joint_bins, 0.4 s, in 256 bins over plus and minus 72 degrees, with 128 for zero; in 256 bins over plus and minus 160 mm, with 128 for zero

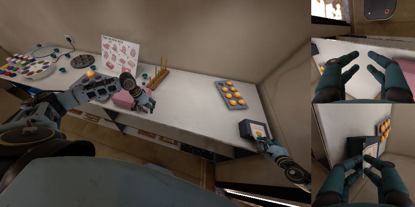R joints 25 87 -77 93 -72 -18 160, 463 -504 87, 82 0 -57, 57 0 82, 0, tips 18 -6 130, 19 8 131, -19 8 132, -19 -6 131. L joints 41 59 -55 114 81 -71 -45, 420 156 170, 2 -43 -90, 0 90 -43, 18, tips 19 18 132, 19 -17 131, -19 -17 131, -19 17 131. Torso joints 884. Base. Head 18 55. Camera 122 21 694, 54 18 -82, 31 -95 0

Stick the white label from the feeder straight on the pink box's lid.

130 143 131 144 138 129 121 0 128 128 128 128 128 128 128 129 128 128 128 128 128 128 128 128 128 128 128 43 128 128 128 128 128 128 128 128 128 128 128 128 128 128 128 128 128 128
